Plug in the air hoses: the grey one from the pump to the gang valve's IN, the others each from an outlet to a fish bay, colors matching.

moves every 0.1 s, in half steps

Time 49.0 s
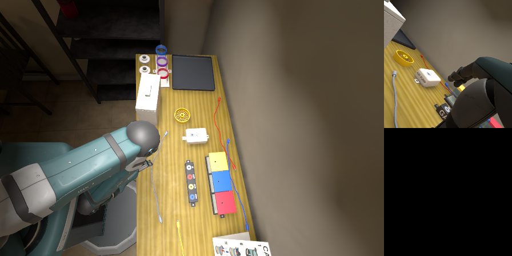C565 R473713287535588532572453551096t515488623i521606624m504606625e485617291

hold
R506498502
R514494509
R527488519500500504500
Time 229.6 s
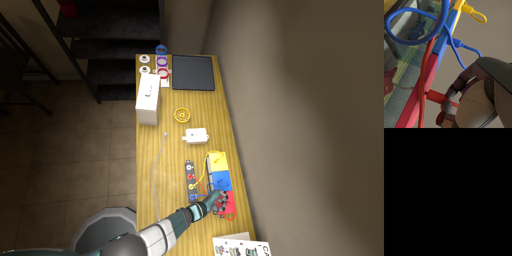C565 R575719251588538473534488593000t517537606i519553607m506545562e482621223

R498516499
R496518500
R497520501
hold
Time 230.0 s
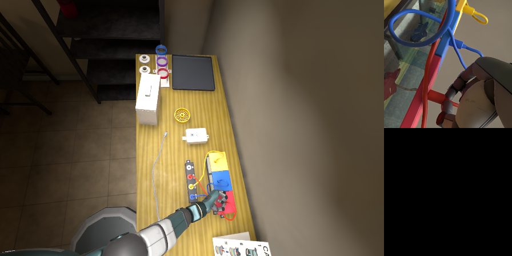C565 R575720251589538473534487593000t516537606i519553607m506545562e482622223

R498516499
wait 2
R498520499
R498522499
R498524499
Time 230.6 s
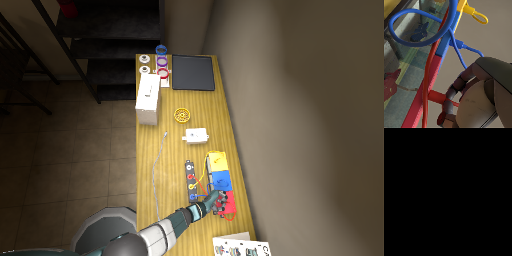C565 R575721251589538473534487593000t516538605i519553608m506545562e482623224

hold
hold
R498516499
R498512499
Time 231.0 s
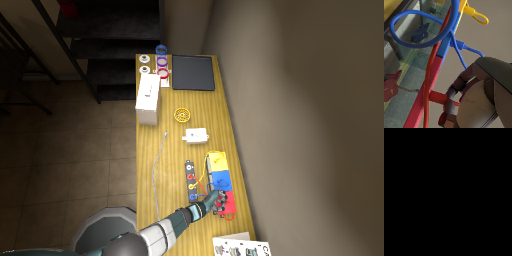C565 R575721251589538473534487593000t514538604i519553608m506545562e482623224

R501506498
R499500497
R499498497
R501496498
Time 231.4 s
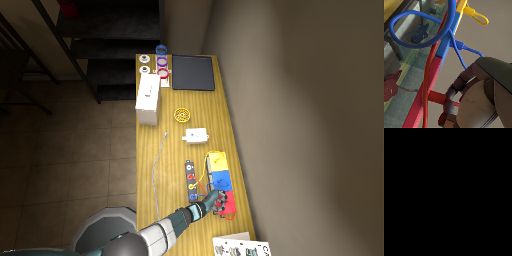C565 R574721251588538473534488593000t514538604i519553608m506545562e482622223

Rt505516491
R500496500
hold
hold
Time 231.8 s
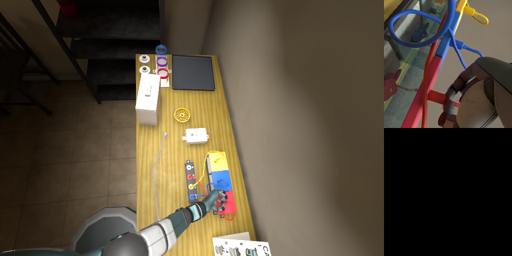C565 R575721251588538473534488593000t515538605i519553608m506545562e482622223

R500500500
hold
hold
R498500499
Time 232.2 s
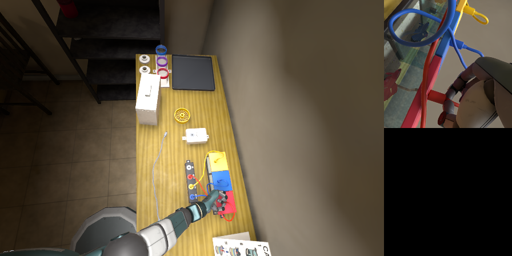C565 R575721251588538473534488593000t515538604i519553608m506545562e482622223

hold
Rt504512494i503488491m500500502
Rt503502499i501500496m500499505
Rt503492502i499511499m500499507
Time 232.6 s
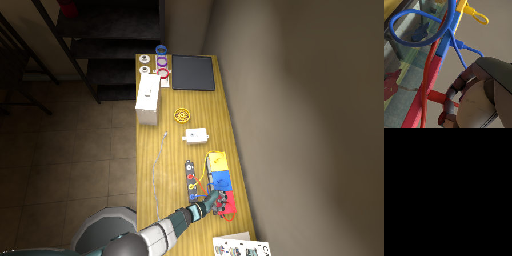C565 R575721251588538473534488593000t516538604i519554608m506545564e482622223

Rt501489503i498514500m500499509
Rt502488503i498514500
Rt501491502i499506501m500500505
Rt500497499i500501500m500500502
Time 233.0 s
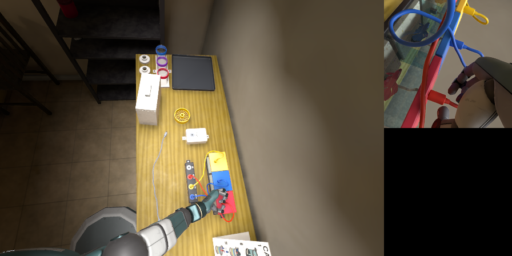C565 R575721251588538473534488593015t518526607i517569607m506544573e482622223

hold
hold
Rt500501500
R495496502
R487492502500498500500
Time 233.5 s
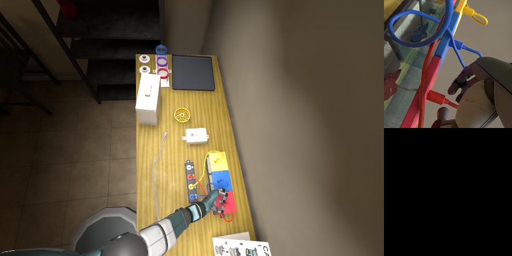C565 R574720251588538473534488593015t517526606i517568608m506544574e482621223

R477482503498498503500
R469472503496498507500
R469462499496498511500
R472458493494500515500
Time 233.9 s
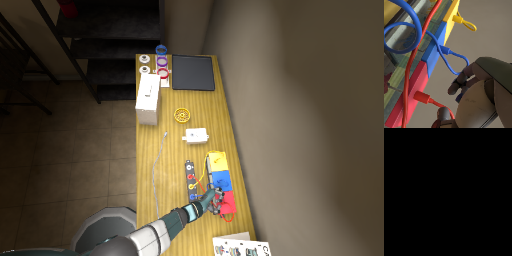C565 R567714252586543473533492594015t517526606i517568608m506544574e478613223

R479462493494500515500
R485474494496500511500
R493486496
hold
